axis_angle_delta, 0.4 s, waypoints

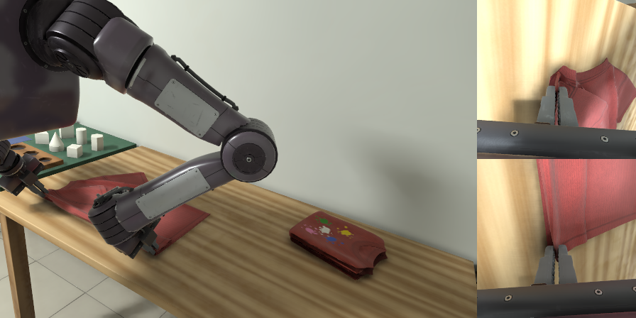R 253 -197 25, 57 0 -82, 82 0 57, 5. L 254 248 24, 57 0 -82, 82 0 57, 4. Base. Camera -310 -693 581, 83 42 -37, 49 -86 12

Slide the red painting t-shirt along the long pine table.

right position: -0.3 0.0 -0.1; gripper: 0.7
left position: -0.5 0.0 0.0; rotation: 0.48 -0.84 0.25 0.1; gripper: 0.0
